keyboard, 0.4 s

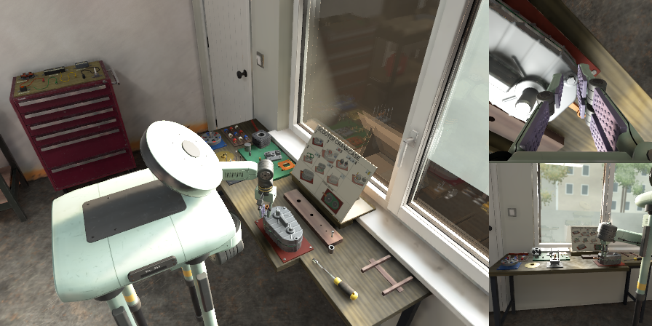R 47 1111 1099, -1 100 0, -93 0 37, 18. Base. Camera 1209, -3 60 80, 100 4 0

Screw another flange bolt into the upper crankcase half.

> w1 q41 x11
